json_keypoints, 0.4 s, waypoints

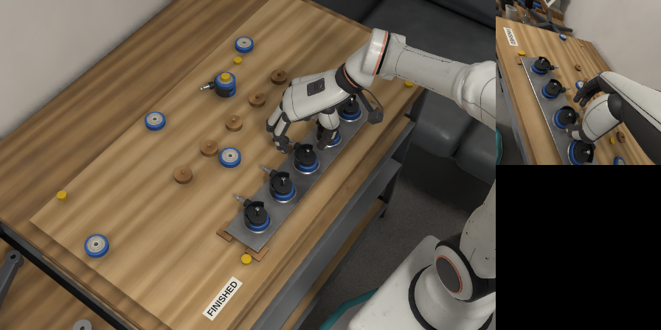R 501 -39 89, 1 0 -100, 74 67 0, 60, tips 22 26 177, 34 107 178, 9 107 178, -14 57 92, -30 55 83. Base. Camera 5 650 1190, 40 -41 -82, -72 -69 -1
{"arm": {"points": [499.9, -38.7, 208.7, 471.0, -66.0, 88.6, 530.3, -12.2, 88.8], "thumb": [21.8, 25.6, 176.9], "index": [33.8, 106.9, 177.9], "middle": [9.0, 107.2, 178.0], "ring": [-13.8, 57.2, 92.3], "little": [-30.3, 54.7, 83.3]}, "base": [0.0, 0.0, 0.000]}

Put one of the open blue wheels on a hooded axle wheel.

{"arm": {"points": [639.5, -110.0, 213.3, 604.3, -127.8, 93.1, 676.3, -92.9, 93.5], "thumb": [21.8, 25.1, 176.9], "index": [33.9, 106.8, 177.9], "middle": [9.1, 107.1, 178.0], "ring": [-13.9, 57.2, 93.3], "little": [-30.1, 55.4, 84.8]}}
